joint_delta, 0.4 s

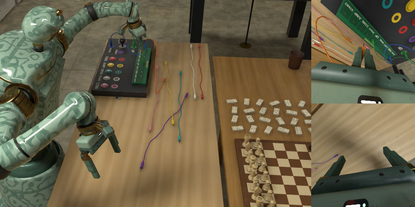R joints 134 82 -87 115 -137 128 -173, 489 -444 993, 32 -12 -94, -38 -92 -1, 110. L joints 118 74 -79 114 133 -128 115, 510 394 943, 21 11 -97, -51 86 -1, 10. Torso joints 156. Base. Camera 693 -1248 1840, -5 80 -60, 100 7 1

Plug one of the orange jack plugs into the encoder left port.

R500500500500499500500500 L396693549520255786068490 B500500500
